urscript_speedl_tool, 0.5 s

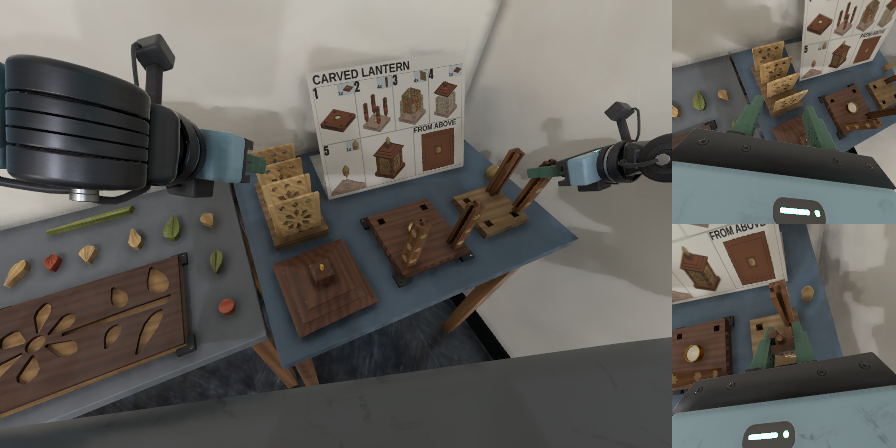R 437 400 456, -28 71 65, 92 1 38, 23. L -139 254 307, 13 70 70, 98 1 -19, 55. Base. Head -7 52. Camera 550, 0 79 62, 100 0 0

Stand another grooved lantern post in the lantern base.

speedl(in_tool([0.048, -0.065, -0.004, 0.35, 0.00, -0.33]), a=5) # right
rq_move(254) # right
speedl(in_tool([0.000, 0.000, 0.000, 0.00, 0.00, 0.00]), a=5) # left
rq_move(127) # left
set_base([0.000, 0.000, 0.000])
set_head([0.00, 0.00])
